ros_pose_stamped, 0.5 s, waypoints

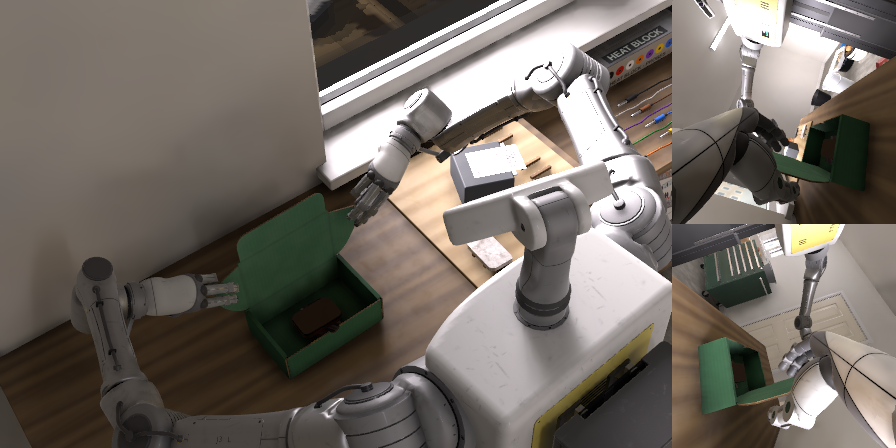R 647 -155 959, 24 66 -71, -62 67 42, 56, tips 13 15 134, 26 87 135, 7 86 135, -11 44 72. L 661 180 960, 19 -68 -71, 67 61 -42, 55, tips 13 -15 134, 25 -87 136, 7 -86 135, -11 -44 71. Base. Camera -392 584 2383, 55 -36 -75, -62 -78 -8
right_pose: {position: {x: 0.6471, y: -0.1550, z: 0.9594}, orientation: {x: -0.268, y: 0.884, z: 0.306, w: 0.231}}
right_gripper: {position: 0.0558}
right_thumb: {thumb_x: 0.0127, thumb_y: 0.0145, thumb_z: 0.1340}
right_index: {index_x: 0.0256, index_y: 0.0867, index_z: 0.1354}
right_middle: {middle_x: 0.0066, middle_y: 0.0863, middle_z: 0.1352}
right_ring: {ring_x: -0.0109, ring_y: 0.0435, ring_z: 0.0717}
left_pose: {position: {x: 0.6611, y: 0.1802, z: 0.9597}, orientation: {x: 0.306, y: 0.871, z: -0.316, w: 0.217}}
left_gripper: {position: 0.0550}
left_thumb: {thumb_x: 0.0128, thumb_y: -0.0153, thumb_z: 0.1339}
left_index: {index_x: 0.0252, index_y: -0.0868, index_z: 0.1357}
left_middle: {middle_x: 0.0071, middle_y: -0.0863, middle_z: 0.1350}
left_ring: {ring_x: -0.0111, ring_y: -0.0438, ring_z: 0.0709}
base: {forward: 0.0000, left: 0.0000, turn_left: 0.000}

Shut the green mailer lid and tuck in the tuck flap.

right_pose: {position: {x: 0.6458, y: -0.1548, z: 0.9607}, orientation: {x: -0.268, y: 0.884, z: 0.305, w: 0.231}}
right_gripper: {position: 0.0549}
right_thumb: {thumb_x: 0.0126, thumb_y: 0.0148, thumb_z: 0.1340}
right_index: {index_x: 0.0257, index_y: 0.0869, index_z: 0.1352}
right_middle: {middle_x: 0.0067, middle_y: 0.0858, middle_z: 0.1355}
right_ring: {ring_x: -0.0109, ring_y: 0.0435, ring_z: 0.0719}
left_pose: {position: {x: 0.6603, y: 0.1799, z: 0.9611}, orientation: {x: 0.307, y: 0.873, z: -0.311, w: 0.218}}
left_thumb: {thumb_x: 0.0125, thumb_y: -0.0155, thumb_z: 0.1338}
left_index: {index_x: 0.0252, index_y: -0.0871, index_z: 0.1357}
left_middle: {middle_x: 0.0071, middle_y: -0.0872, middle_z: 0.1349}
left_ring: {ring_x: -0.0111, ring_y: -0.0438, ring_z: 0.0710}
base: {forward: 0.0001, left: 0.0000, turn_left: 0.000}
